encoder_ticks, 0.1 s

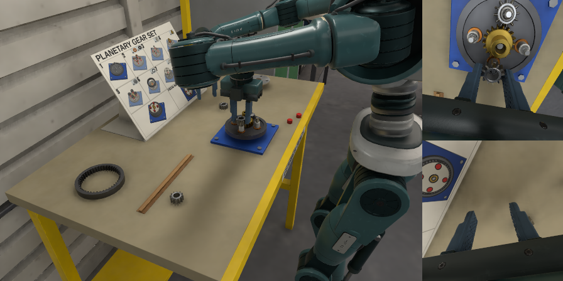R joints 71 20 -85 60 -105 80 -95, 571 -142 44, 1 0 -100, -71 -70 0, 50. L joints 81 23 -102 110 77 -79 -1, 362 44 84, 0 1 -100, -100 0 0, 32. Torso joints 492. Base. Camera 58 828 563, 39 -74 -55, -90 -44 -4
2854,2276,1083,2727,851,2953,971,50,2973,2315,884,3302,2925,1154,2036,32,492,0,0,2048

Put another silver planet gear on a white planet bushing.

2854,2276,1083,2727,851,2953,971,50,2967,2313,881,3298,2918,1158,2034,22,492,0,0,2048
